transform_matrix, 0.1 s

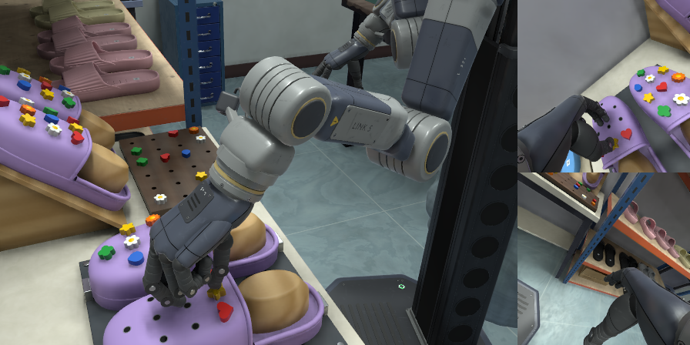R 138 -289 11, 0 0 -100, 100 0 0, 96, tips 15 -12 123, 21 106 124, 4 106 125, -13 107 122, -28 104 102. L 480 477 106, -9 -3 -100, -96 -28 9, 28, tips 15 -27 124, 23 -70 125, 6 -70 125, -10 -40 66, -21 -39 59. Base. Camera 456 934 523, -8 -86 -51, -100 9 1
right matrix: 0.001 1.000 0.005 0.138 1.000 -0.001 0.003 -0.289 0.003 0.005 -1.000 0.011; gripper: 0.096; thumb: 0.015 -0.012 0.123; index: 0.021 0.106 0.124; middle: 0.004 0.106 0.125; ring: -0.013 0.107 0.122; little: -0.028 0.104 0.102
left matrix: 0.277 -0.957 -0.085 0.480 -0.961 -0.276 -0.026 0.477 0.001 0.089 -0.996 0.106; gripper: 0.028; thumb: 0.015 -0.027 0.124; index: 0.023 -0.070 0.125; middle: 0.006 -0.070 0.125; ring: -0.010 -0.040 0.066; little: -0.021 -0.039 0.059
base: 0.000 0.000 0.000

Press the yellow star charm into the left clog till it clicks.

right matrix: 0.001 1.000 0.002 0.140 1.000 -0.001 0.000 -0.286 0.000 0.002 -1.000 0.012
left matrix: 0.294 -0.953 -0.069 0.486 -0.956 -0.293 -0.022 0.470 0.001 0.072 -0.997 0.128; thumb: 0.015 -0.025 0.125; index: 0.023 -0.069 0.125; middle: 0.006 -0.069 0.125; little: -0.022 -0.039 0.059
